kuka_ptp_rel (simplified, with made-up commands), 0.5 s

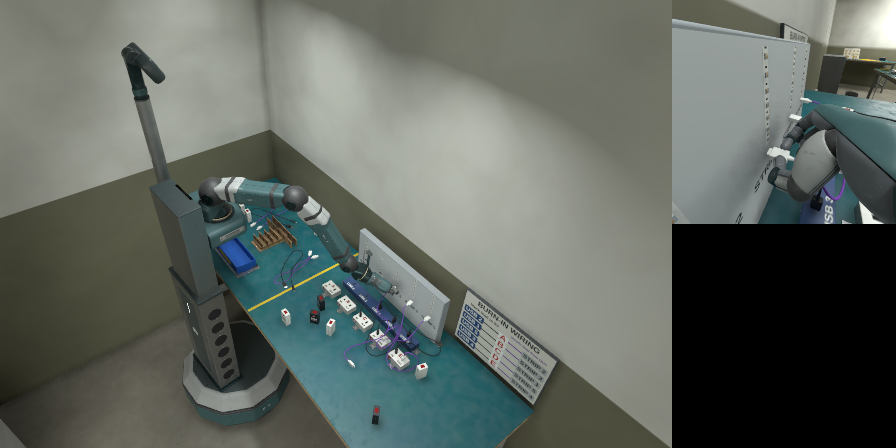R joints 56 77 71 -25 50, 502 -598 116, 63 -12 -77, -7 -99 10, 4, tips 18 33 108, 18 59 110, 6 45 63. Torso joints 819. Base. Camera -579 -1442 1617, 51 57 -65, 75 -66 1

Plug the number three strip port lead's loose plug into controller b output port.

PTP_REL {A1 -0.45, A2 0.36, A3 -0.84, A4 0.51, A5 0.10}
GRIP(0.0)
